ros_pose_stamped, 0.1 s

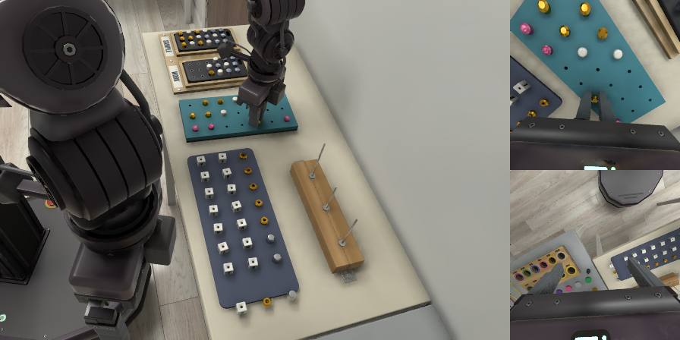R 405 -326 258, 0 0 -100, 0 100 0, 110. L 524 145 28, 0 0 -100, 44 90 0, 11. Base. Camera 496 -490 693, 4 60 -80, 99 8 12
right_pose: {position: {x: 0.4052, y: -0.3260, z: 0.2575}, orientation: {x: 0.000, y: -1.000, z: -0.001, w: 0.001}}
right_gripper: {position: 0.1100}
left_pose: {position: {x: 0.5240, y: 0.1453, z: 0.0280}, orientation: {x: -0.228, y: -0.974, z: 0.000, w: 0.000}}
left_gripper: {position: 0.0115}
base: {forward: 0.0000, left: 0.0000, turn_left: 0.000}

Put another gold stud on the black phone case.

right_pose: {position: {x: 0.4052, y: -0.3259, z: 0.2576}, orientation: {x: 0.000, y: -1.000, z: -0.001, w: 0.001}}
left_pose: {position: {x: 0.5239, y: 0.1450, z: 0.0313}, orientation: {x: -0.229, y: -0.974, z: 0.001, w: 0.001}}
left_gripper: {position: 0.0000}
base: {forward: 0.0000, left: -0.0001, turn_left: 0.000}
